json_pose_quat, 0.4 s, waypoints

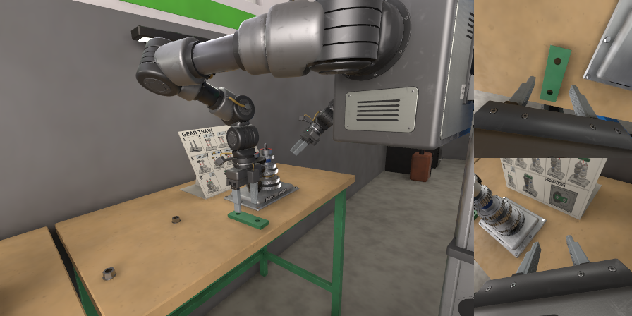R 569 -225 133, 43 56 -71, 80 -60 0, 51. L 396 210 58, 0 0 -100, 18 -98 0, 68. Base. Camera -150 630 358, 79 -57 -22, -60 -80 -6
{"right": {"position": [0.569, -0.225, 0.133], "rotation": [0.170, -0.826, -0.414, -0.344], "gripper": 0.051}, "left": {"position": [0.396, 0.210, 0.058], "rotation": [0.002, 0.996, 0.091, -0.001], "gripper": 0.068}, "base": [0.000, 0.000, 0.000]}

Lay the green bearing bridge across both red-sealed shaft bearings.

{"left": {"position": [0.395, 0.209, 0.023], "rotation": [0.001, 0.995, 0.095, -0.001], "gripper": 0.059}}
